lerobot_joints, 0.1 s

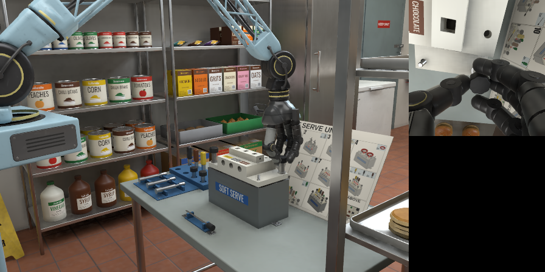R joints 18 46 -11 95 13 37 -31, 714 -315 201, 5 -3 -100, 100 -7 5, 24, tips 0 -21 175, 30 3 172, 0 27 179, -30 3 172. Torso joints 614. Base. Camera -203 -892 527, 69 68 -23, 70 -72 -3
{"j1.pos": 17.6, "j2.pos": 46.3, "j3.pos": -11.2, "j4.pos": 95.2, "j5.pos": 12.9, "j6.pos": 36.6, "j7.pos": -31.3, "grip.pos": 16, "thumb_x.pos": 0.0, "thumb_y.pos": -20.7, "thumb_z.pos": 175.1, "index_x.pos": 30.3, "index_y.pos": 3.0, "index_z.pos": 172.4, "middle_x.pos": 0.0, "middle_y.pos": 26.8, "middle_z.pos": 178.5, "ring_x.pos": -30.3, "ring_y.pos": 3.0, "ring_z.pos": 172.4, "t1.pos": 614.4, "forward.pos": 0.0, "left.pos": 0.0, "turn_left.pos": 0.0}

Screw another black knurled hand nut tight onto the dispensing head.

{"j1.pos": 11.1, "j2.pos": 48.1, "j3.pos": -19.6, "j4.pos": 93.9, "j5.pos": 20.1, "j6.pos": 38.8, "j7.pos": -9.9, "grip.pos": 6, "thumb_x.pos": 0.0, "thumb_y.pos": 5.0, "thumb_z.pos": 162.1, "index_x.pos": 30.3, "index_y.pos": 2.9, "index_z.pos": 172.0, "middle_x.pos": 0.0, "middle_y.pos": 4.3, "middle_z.pos": 171.5, "ring_x.pos": -30.3, "ring_y.pos": 2.9, "ring_z.pos": 172.0, "t1.pos": 614.4, "forward.pos": 0.0, "left.pos": 0.0, "turn_left.pos": 0.0}
